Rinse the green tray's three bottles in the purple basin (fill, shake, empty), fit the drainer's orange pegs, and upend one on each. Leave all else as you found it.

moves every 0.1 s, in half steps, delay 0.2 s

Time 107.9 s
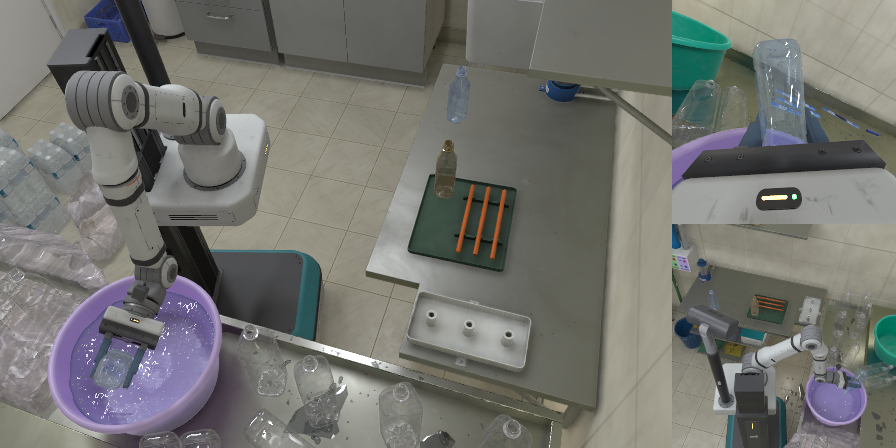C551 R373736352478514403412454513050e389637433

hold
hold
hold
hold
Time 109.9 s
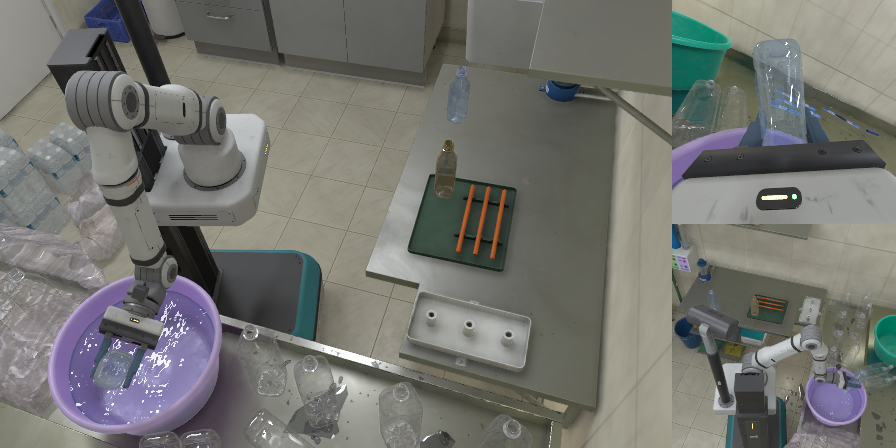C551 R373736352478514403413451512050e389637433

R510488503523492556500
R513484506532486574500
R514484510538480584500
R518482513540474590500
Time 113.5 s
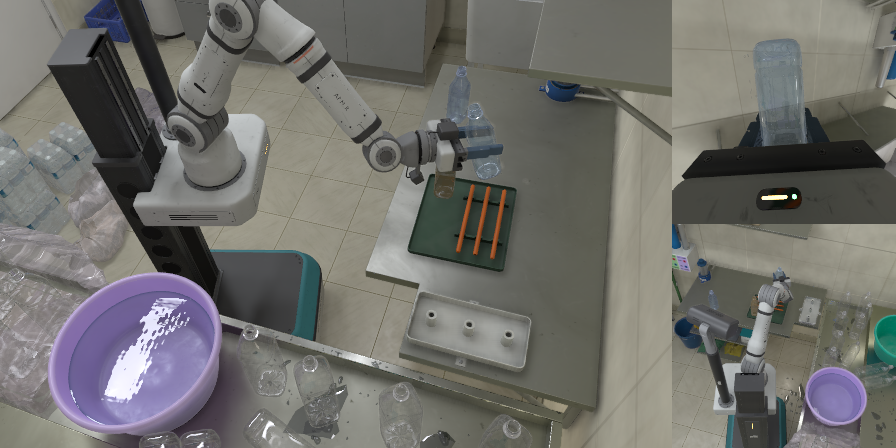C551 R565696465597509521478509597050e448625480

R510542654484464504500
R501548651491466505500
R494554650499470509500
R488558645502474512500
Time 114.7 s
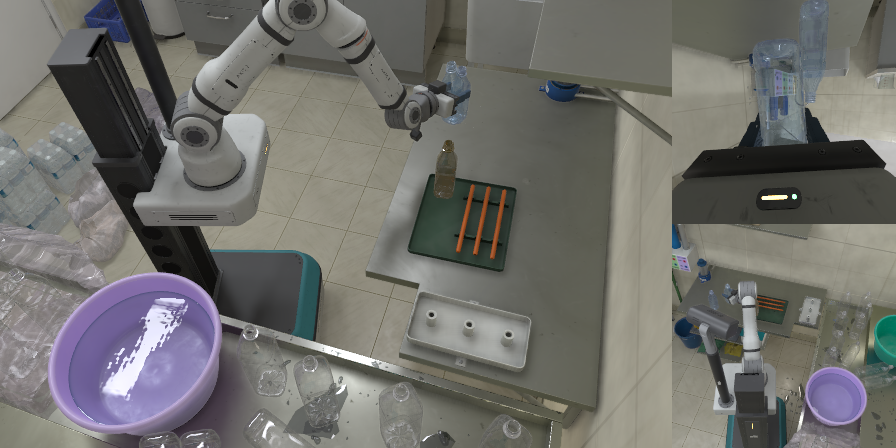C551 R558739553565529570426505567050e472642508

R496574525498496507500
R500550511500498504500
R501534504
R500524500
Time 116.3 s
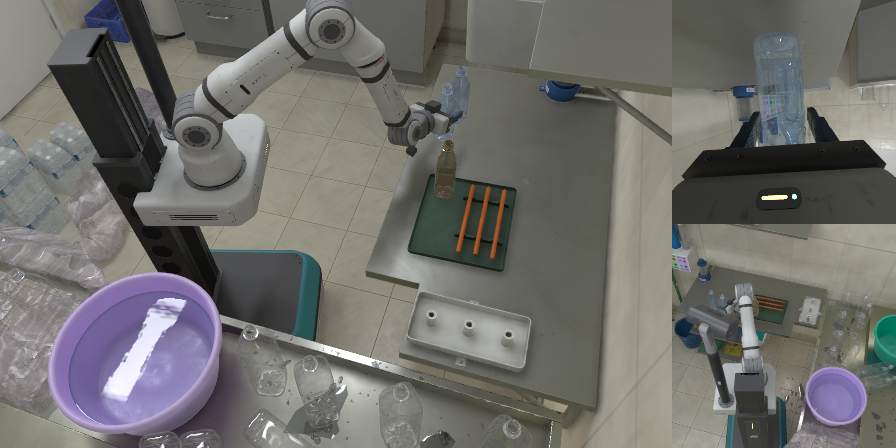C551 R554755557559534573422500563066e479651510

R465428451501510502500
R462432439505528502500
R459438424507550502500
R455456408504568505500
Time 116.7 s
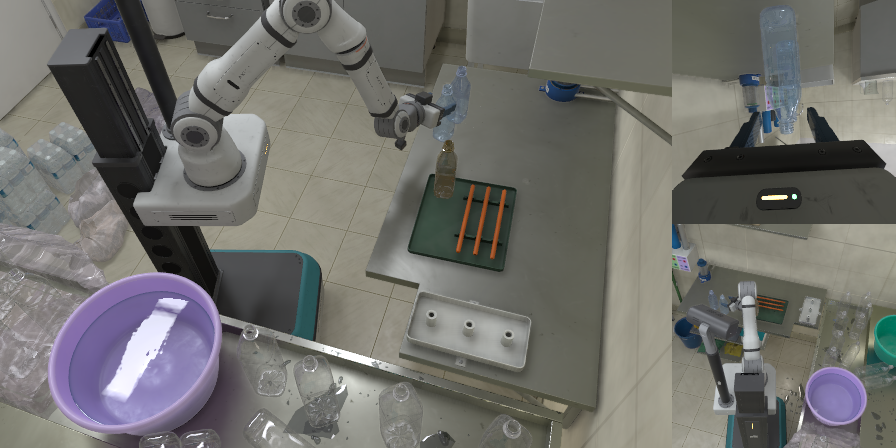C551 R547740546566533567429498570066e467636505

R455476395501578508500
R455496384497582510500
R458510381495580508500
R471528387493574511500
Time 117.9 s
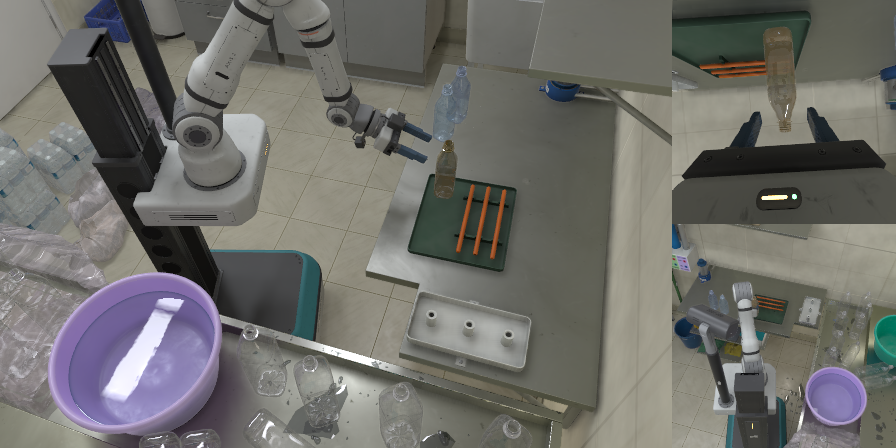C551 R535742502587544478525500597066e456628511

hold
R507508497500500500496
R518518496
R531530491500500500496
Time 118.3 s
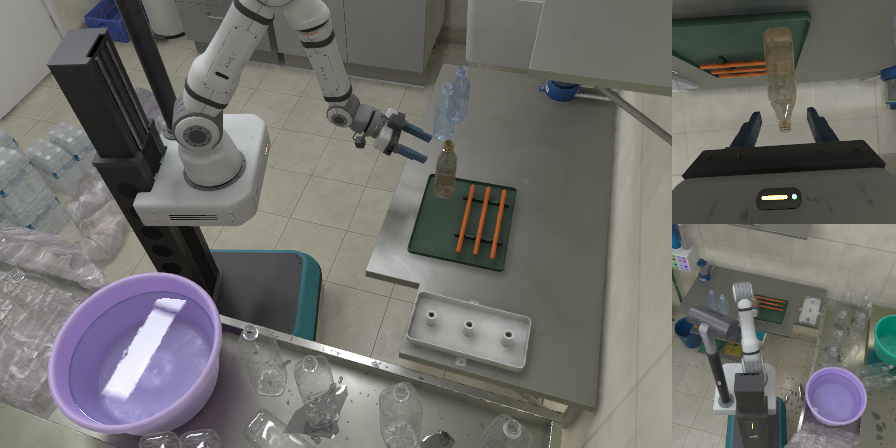C551 R535743502587544478525500597066e456628511

R539536490
R543542488
R545544488
R545544488
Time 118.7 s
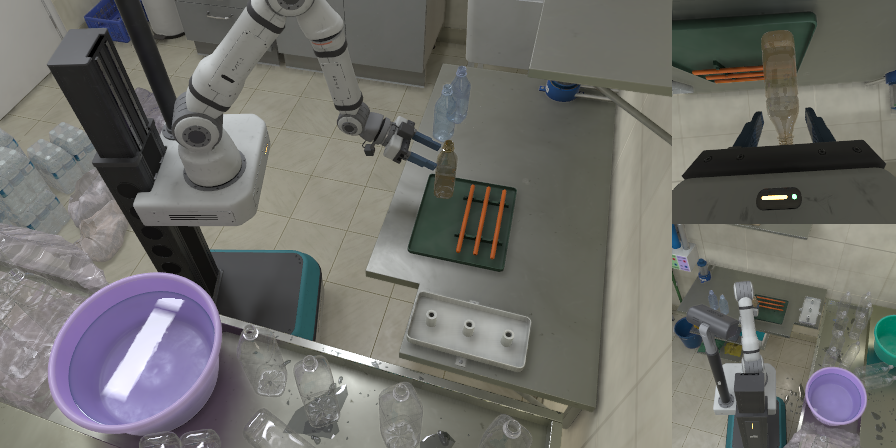C551 R543750500587544478525500597060e466635510

R541540489
R533532490
R521522492501500502496
R509510497
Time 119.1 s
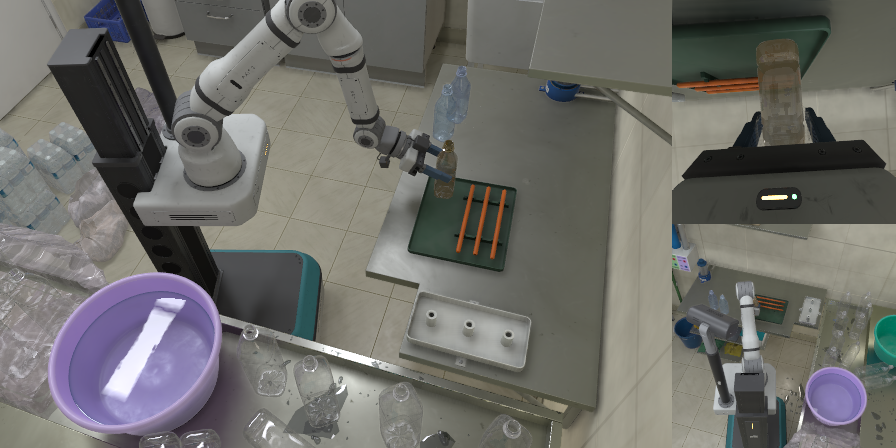C551 R552759498587544478525500597060e474644509

R502502499500500500496
hold
R500500500500500500496
hold
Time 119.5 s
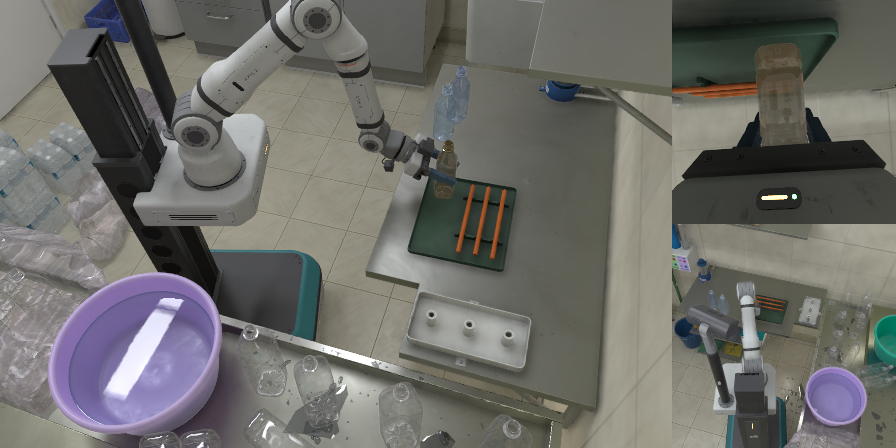C551 R553761497587544478525500597053e475645508

R500500500500500500496
hold
R500500500500500500496
hold
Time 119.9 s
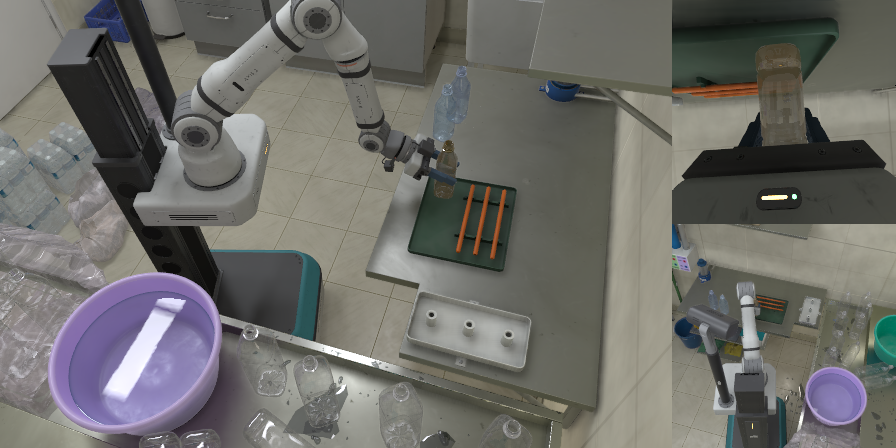C551 R553761497587544478525500597050e475645508

hold
R500484500
R496466500
R483440496
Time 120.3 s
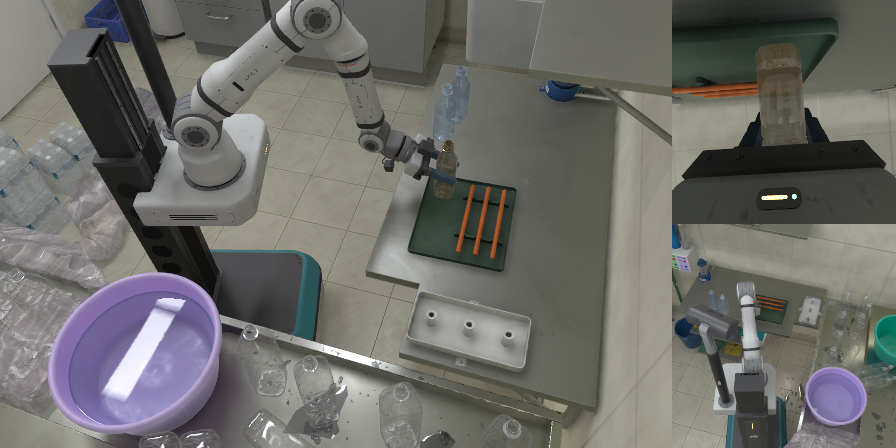C551 R553760497587544478525500597050e474644508

R468422484
R452416452
R444422418
R442432396500504500500
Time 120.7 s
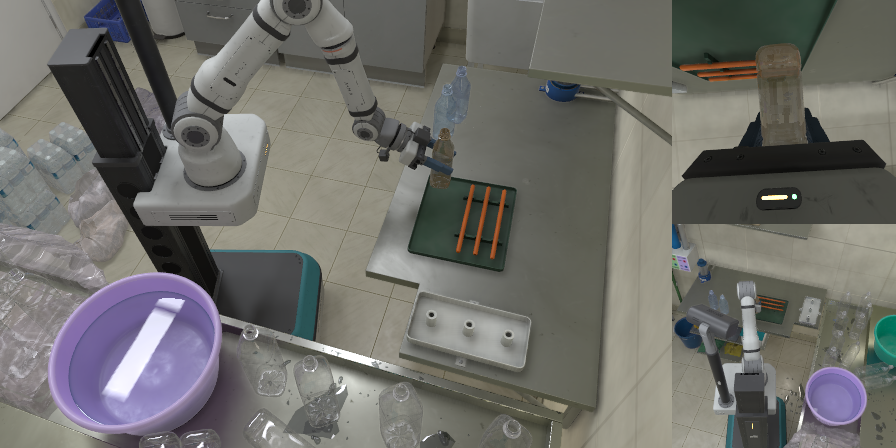C551 R547745493587544478525500597050e462632505

R441442388501508502500
R438450384501516504500
R434456381505522507500
R430460381506526511500
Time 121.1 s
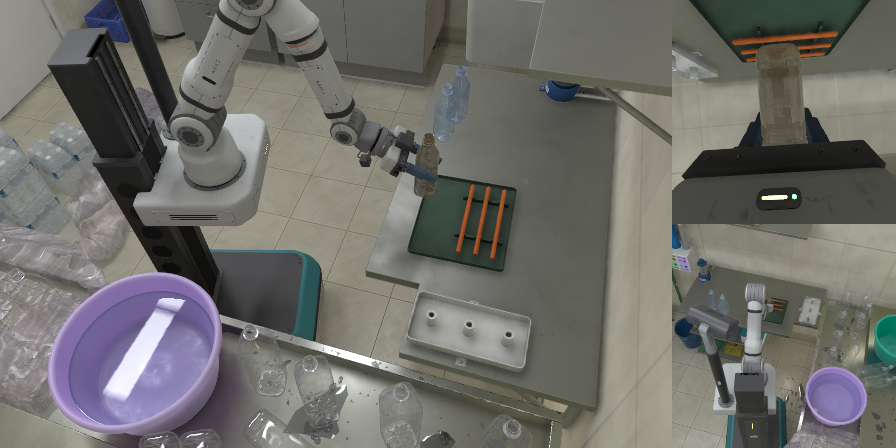C551 R534732469585545474530499595050e445621493

R424464383507528512500
R417468386509530512500
R412470390511530513500
R405472394512532515500
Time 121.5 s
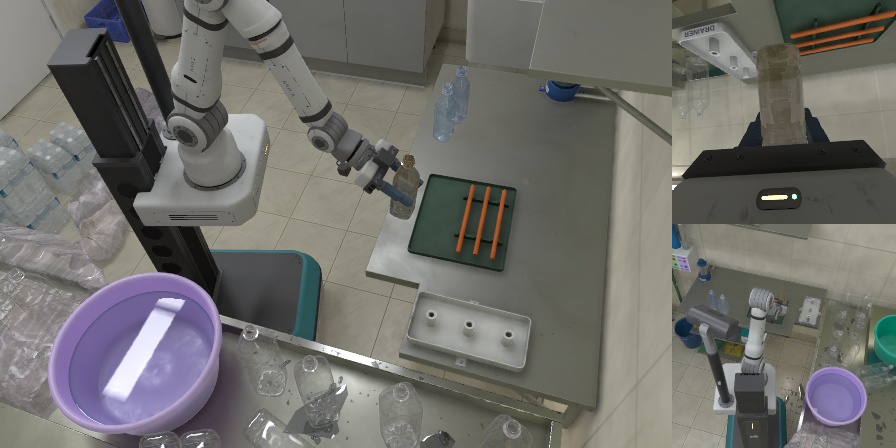C551 R518724445575554461548497588050e428614489

R400474398512532515500
R394478405514532514500
R389480409516532515500
R383482415517532517500
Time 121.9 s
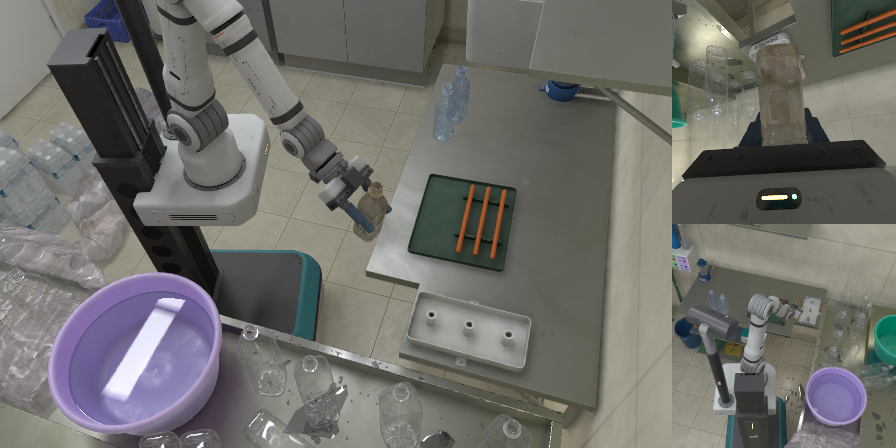C551 R497719423559565452566495575050e414610490

R379484421519532516500
R375488427521532516500
R367490430523534515500
R363492436523536515500
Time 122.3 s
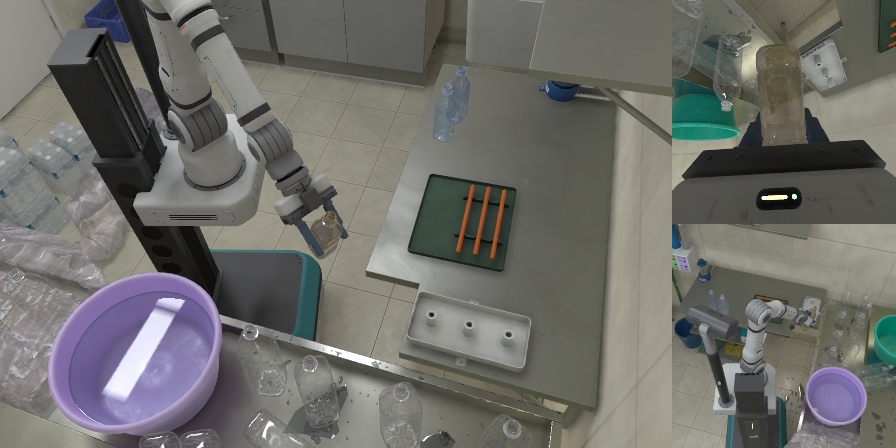C551 R472715407540577450582495557050e406609493

R362492445525536514500
R361494454526534514500
R361496460526534512500
R359500465528536511500
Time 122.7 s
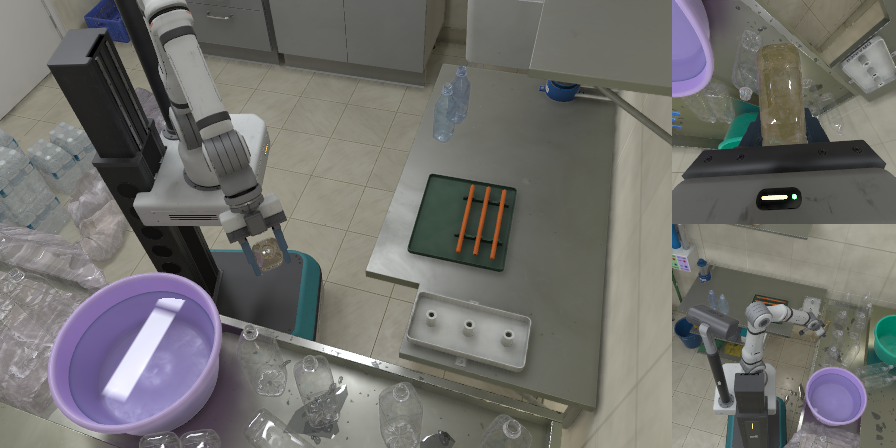C551 R447713397522587456593495537050e403609493

R359500471527536509500
R361504475528536507500
R362508479528536507500
R361514483527536505500
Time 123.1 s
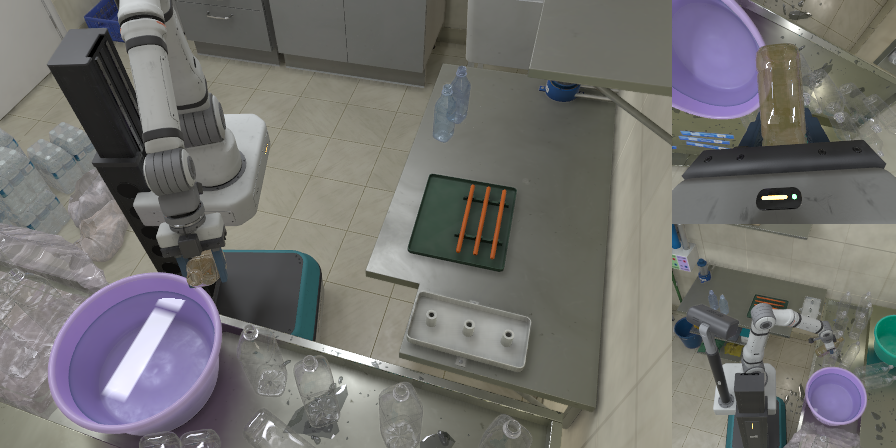C551 R413713390506596473600496508050e400610486

R366526484527534503500
R383554484526528501500
R405584480525520499500
R435606479523512498500
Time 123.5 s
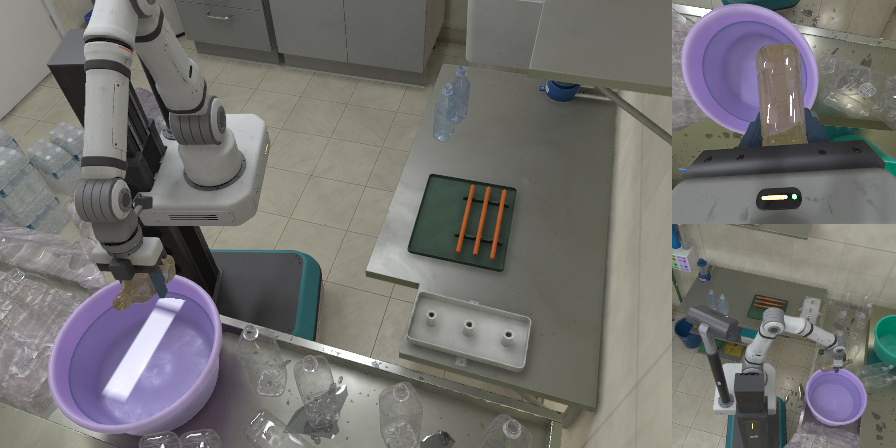C551 R385719387500600492599499484050e394613472

R458618479520506497500
R473624480518502497500
R477626479518500497500
R480626480516500496500
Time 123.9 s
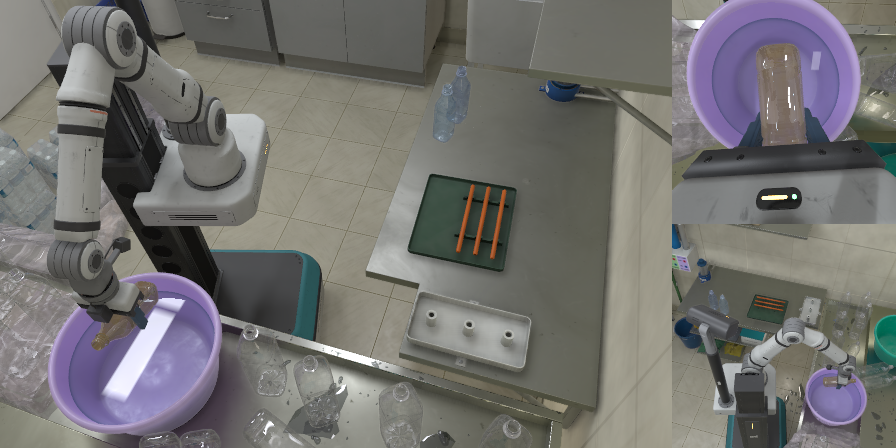C551 R374743383502600508598500478050e387625449

R480624482516500496500
R484614485514500497500
R488602485510500498500
R493588492506500498500
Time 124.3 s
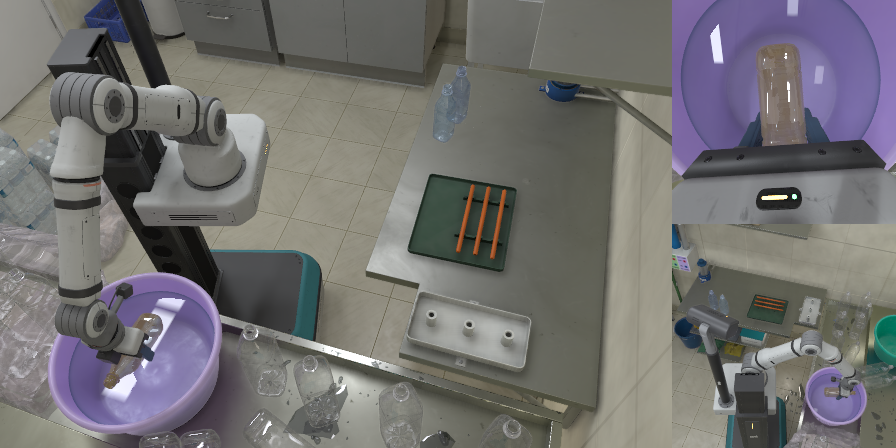C551 R370766379504598519598500478050e382638433

R497576497
R497558499
R500542500
R500524500
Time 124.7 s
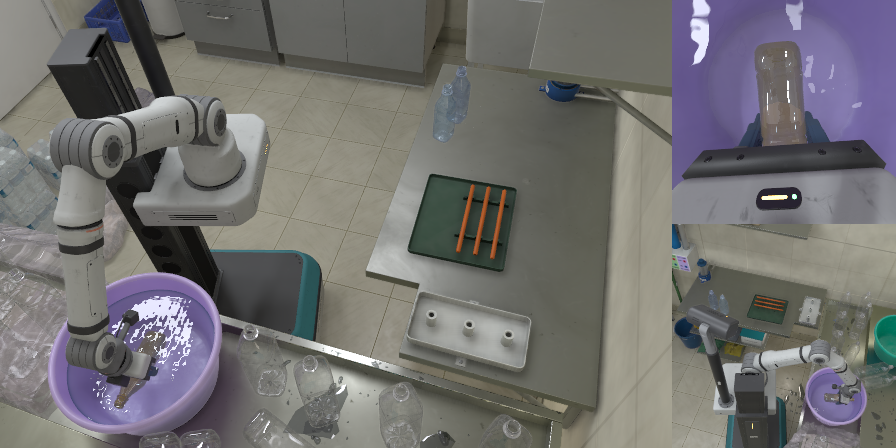C551 R369785378505597523598500478050e379655421

hold
hold
hold
hold
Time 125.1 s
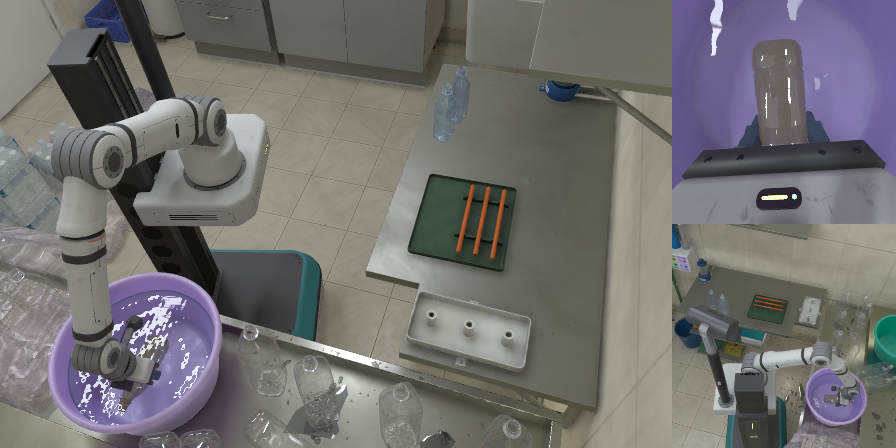C551 R369788378505597523598500478050e378657419

R501490497493500503500
R500476496482500504500
R499450492465500509500
R498430488450500510500
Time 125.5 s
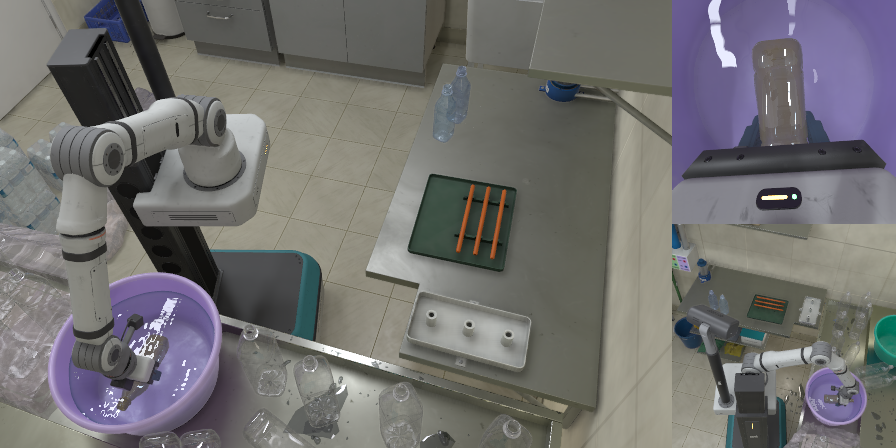C551 R369787377504598519598500478050e379656420

R496410484441500513500
R496398484437500515500
R498388488437500515500
R499382496441500513500
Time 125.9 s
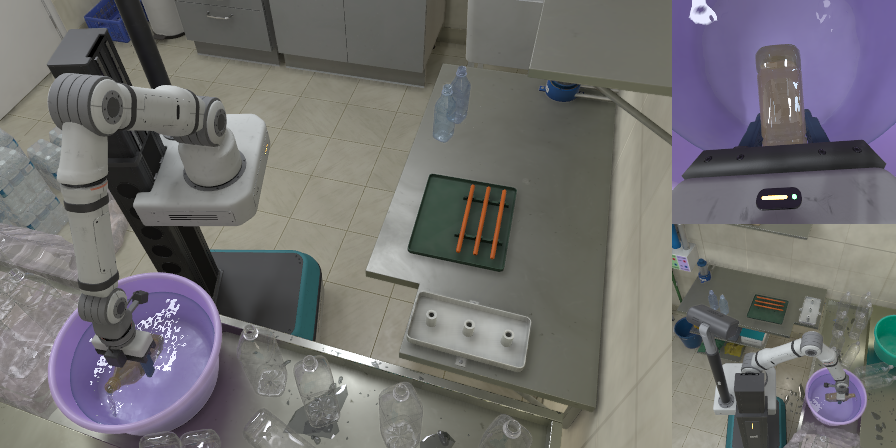C551 R368769374494597476598500478050e383634438

R501384504445500512500
R502392512451500512500
R503418514465500509500
R503436514478500504500
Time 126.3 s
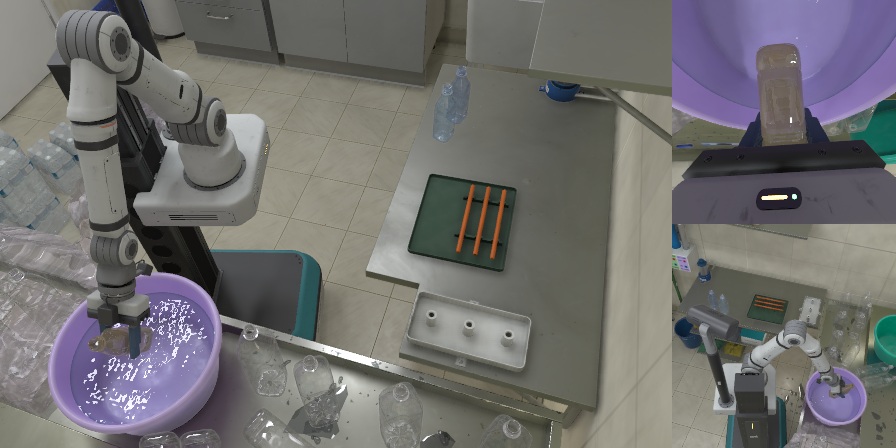C551 R368745375486578439598500478050e387620458

R506404528
R510364545498500501500
R510392539
R503470509
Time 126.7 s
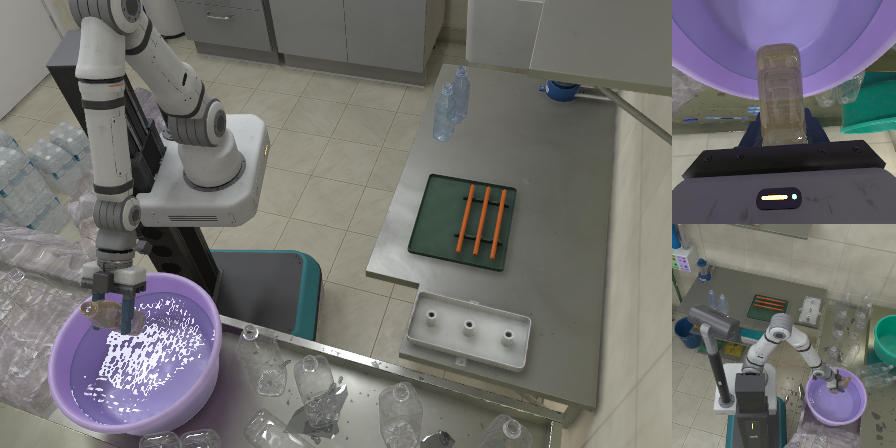C551 R370725381485572432598500478050e392611479

R493572469
R489630453
R492602467
R499528492
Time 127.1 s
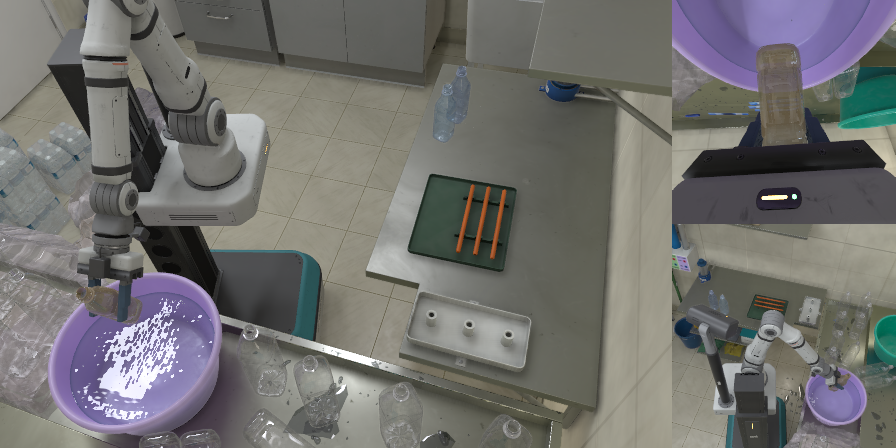C551 R369734378485572432598500478050e390615469

R506426528
R511368547
R508394538
R502470512
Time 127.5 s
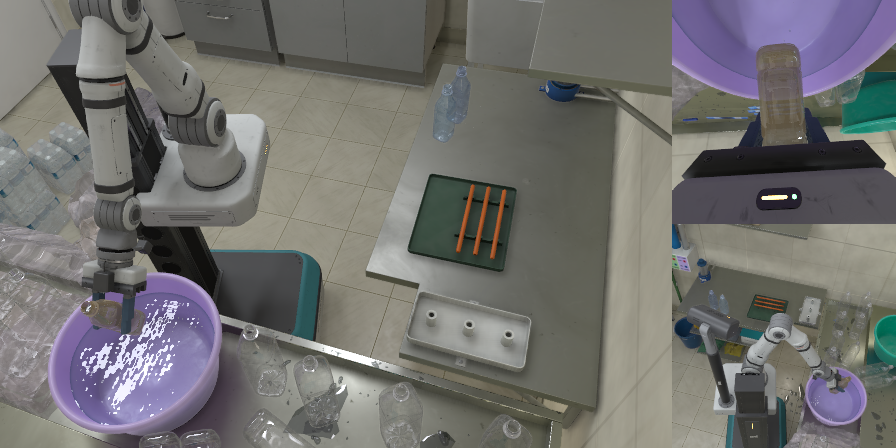C551 R370725380485572432598500478050e392611479

R493570470
R491628452
R494602466
R497528493
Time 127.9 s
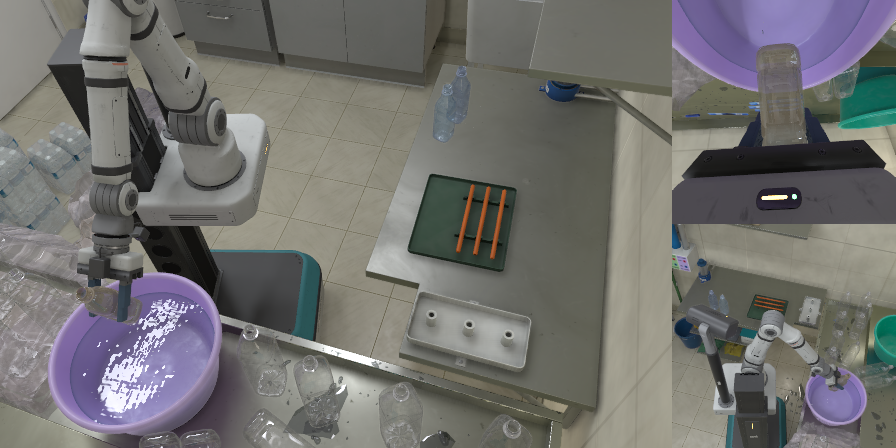C551 R369734377485572432598500478050e390615469

R507426530
R511366547
R510394537
R502470512
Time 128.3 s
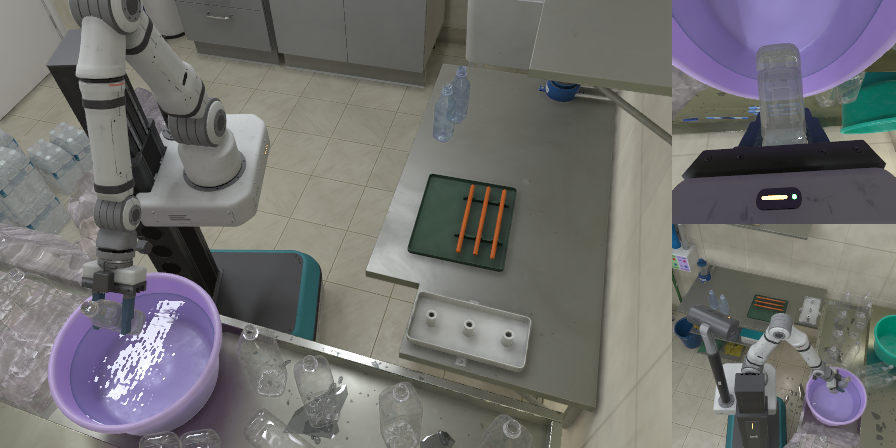C551 R370725380485572432598500478050e392611479

R494570472
R489628453
R492602467
R497526493
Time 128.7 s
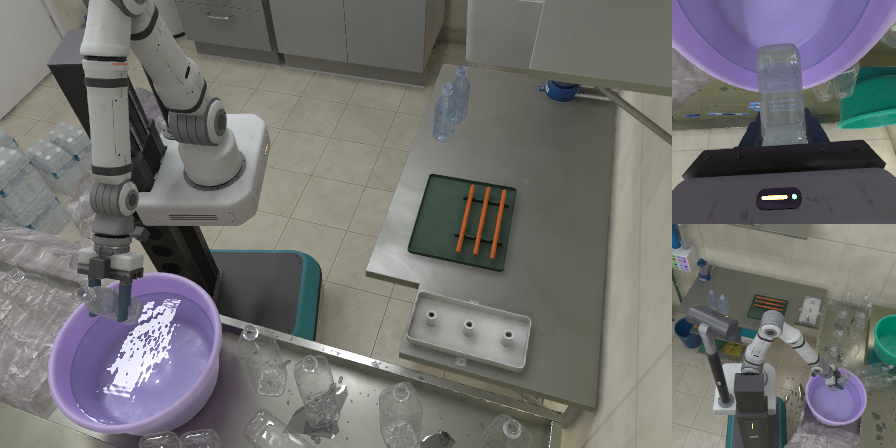C551 R369730379485572432598500478050e392611478

R507424530
R511366547
R510394537
R504470511
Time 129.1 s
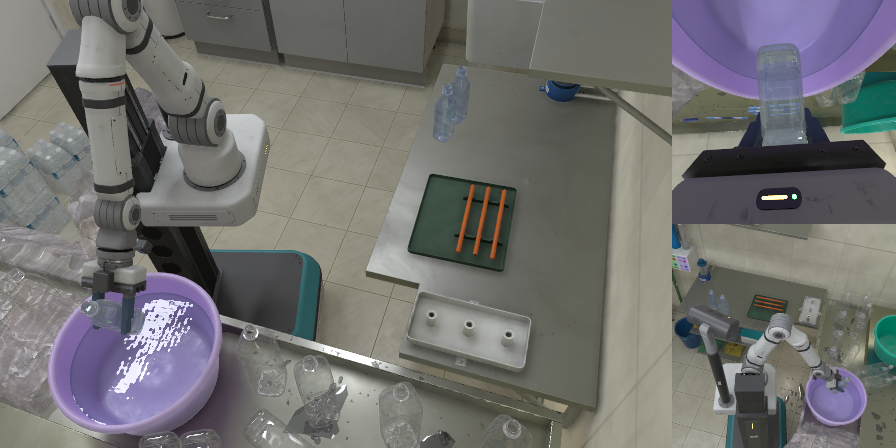C551 R370725381485572432598500478050e392611479

R493570470
R489628453
R492602467
R498538488
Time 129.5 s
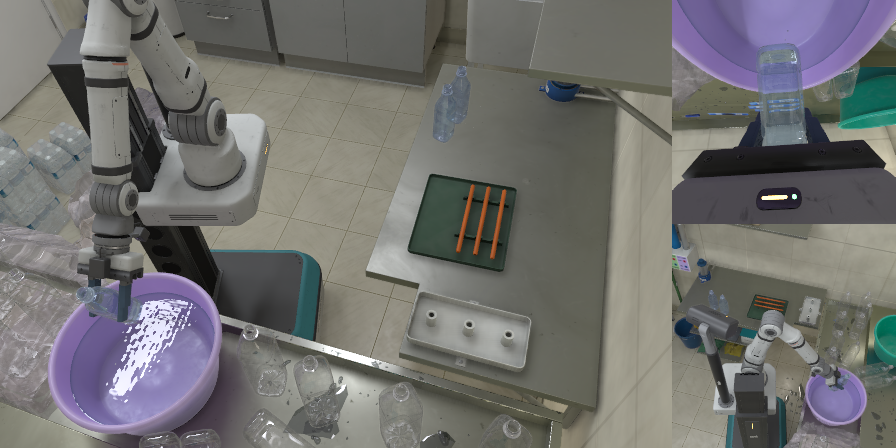C551 R369734377485572432598500478050e390615469

R501498504
hold
hold
hold
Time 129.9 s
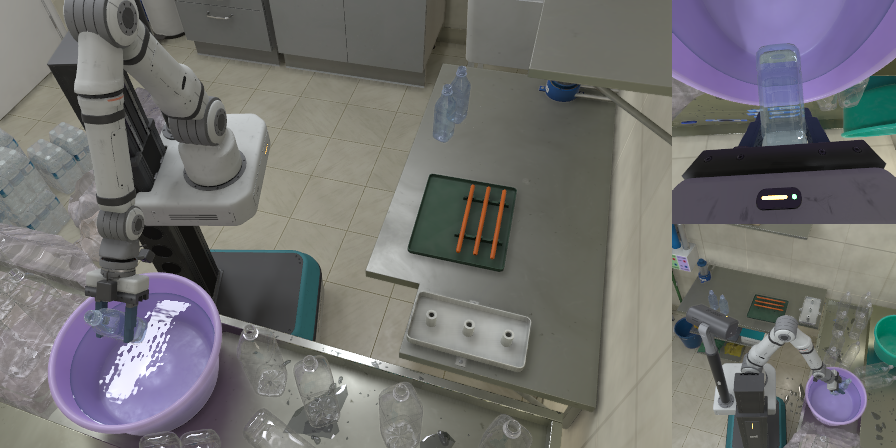C551 R369739376485572432598500478050e388617463

hold
hold
hold
hold
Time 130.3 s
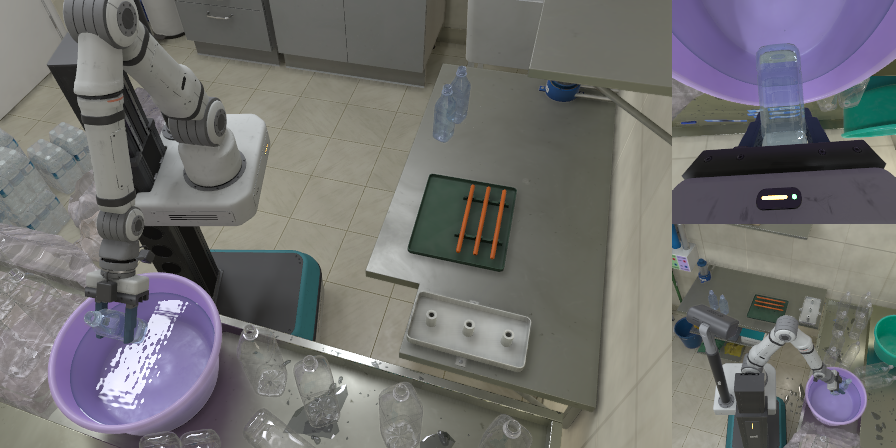C551 R369739376485572432598500478050e388617463

hold
hold
hold
hold
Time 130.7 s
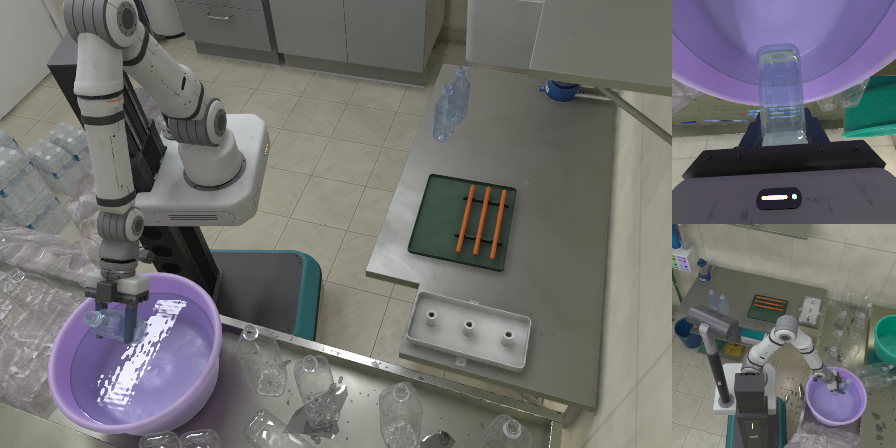C551 R369739376485572432598500478050e388617463

R500496496496506495500
R503496490491512488500
R506496481485522478500
R508496471479532467500
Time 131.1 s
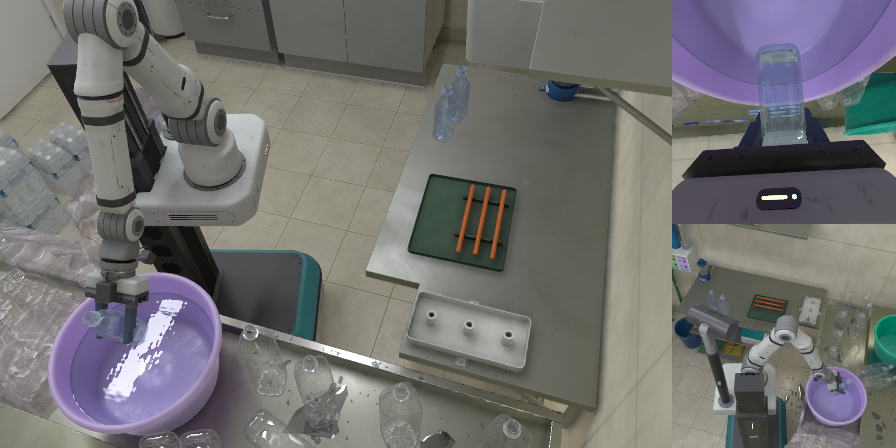C551 R369739375484571431597497475050e388617463

R511492460472544453500
R511490455466550442500
R512490453464550437500
R513490455462548433500
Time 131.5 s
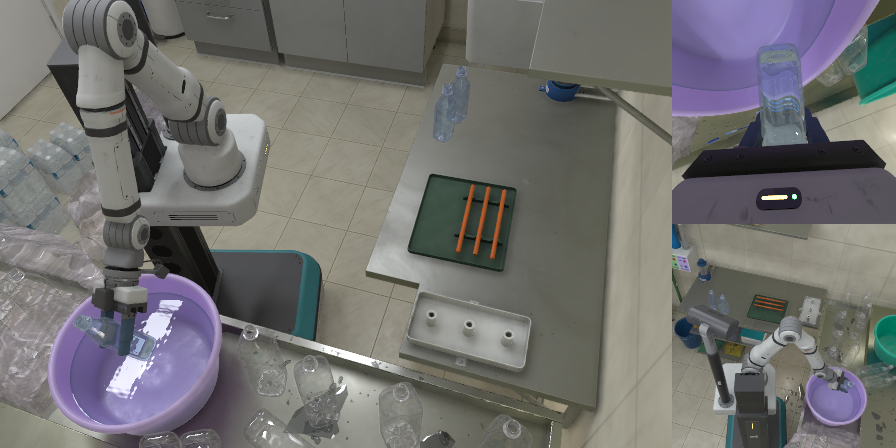C551 R371738367483561423577459451050e389620457

R513490459462548431500
R512488464461544429500
R511488466461540429500
R507488472462536431500
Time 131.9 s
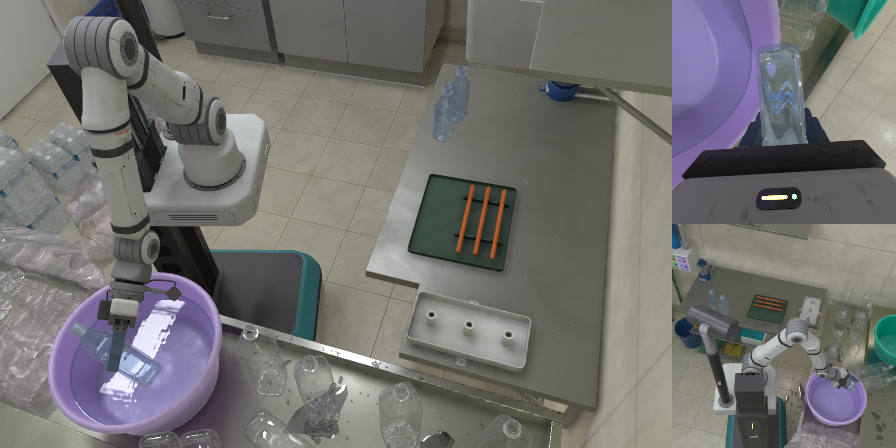C551 R373736358481547414527418450050e390625449

R501488478462532431500
R494488485461528429500
R490488491459524425500
R488488496459522424500
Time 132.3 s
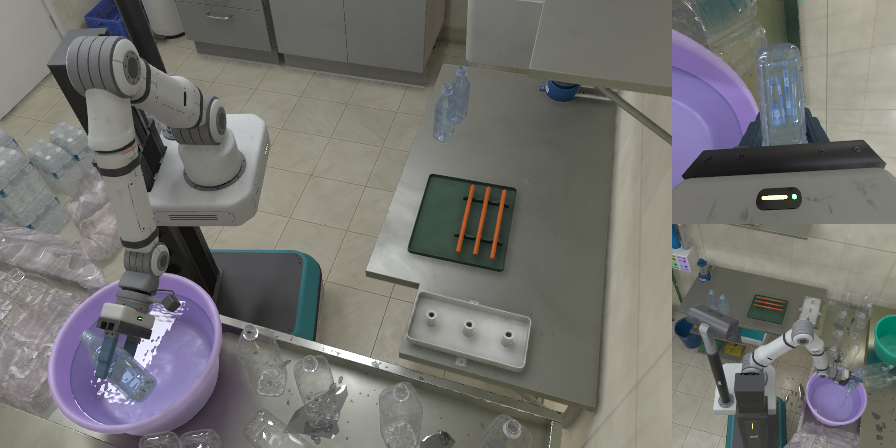C551 R374734352479531407471408475050e390629442

R489488498458518422500
R489486500457514424500
R493488503462510433500
R495490504471506445500
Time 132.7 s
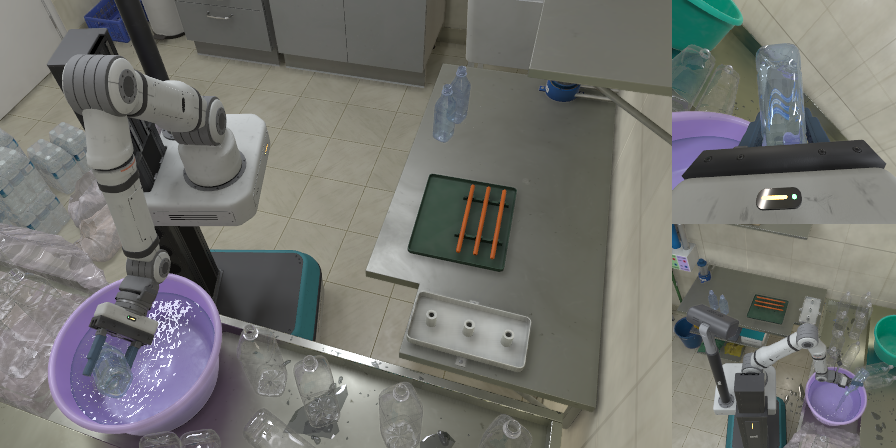C551 R371732351478514403424436508050e388634436

R497492503479504461500
R497496503487502477500
R499498503494500489500
hold
